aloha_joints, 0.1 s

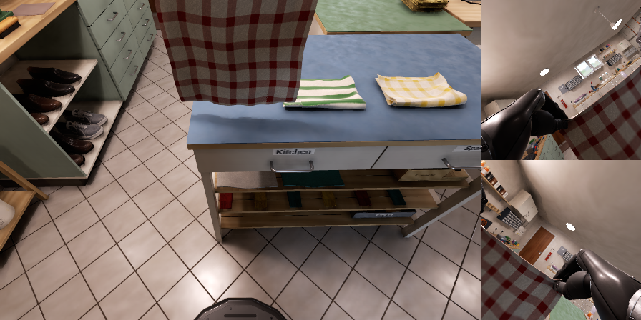R joints 130 41 -84 92 56 -52 53, 612 -132 1347, 74 19 -64, 62 16 76, 0, tips 16 39 125, 22 51 126, 3 48 126, -13 47 122, -28 49 109. L joints 113 38 -59 91 50 -62 41, 616 137 1346, 74 -21 -64, -62 17 -77, 0, tips 15 -42 126, 21 -52 126, 4 -51 127, -13 -47 122, -28 -49 109. Torso joints 227. Base. Head 0 46. Camera 125 0 1307, 62 0 -79, 0 -100 0
[1.981, 0.656, -1.036, 1.596, 0.878, -1.077, 0.724, 0.00, 0.015, -0.042, 0.126, 0.021, -0.052, 0.126, 0.004, -0.051, 0.127, -0.013, -0.047, 0.122, -0.028, -0.049, 0.109, 2.275, 0.713, -1.463, 1.607, 0.985, -0.916, 0.929, 0.00, 0.016, 0.039, 0.125, 0.022, 0.051, 0.126, 0.003, 0.048, 0.126, -0.013, 0.047, 0.122, -0.028, 0.049, 0.109, 0.227, 0.000, 0.000, 0.000, -0.001, 0.799]

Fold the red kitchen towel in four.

[1.981, 0.653, -1.037, 1.595, 0.876, -1.078, 0.725, 0.00, 0.016, -0.060, 0.120, 0.021, -0.042, 0.122, 0.004, -0.046, 0.124, -0.013, -0.047, 0.122, -0.028, -0.049, 0.109, 2.274, 0.716, -1.462, 1.608, 0.986, -0.915, 0.928, 0.00, 0.017, 0.055, 0.120, 0.020, 0.040, 0.122, 0.004, 0.044, 0.124, -0.013, 0.047, 0.122, -0.028, 0.049, 0.109, 0.227, 0.000, -0.006, 0.014, -0.001, 0.799]
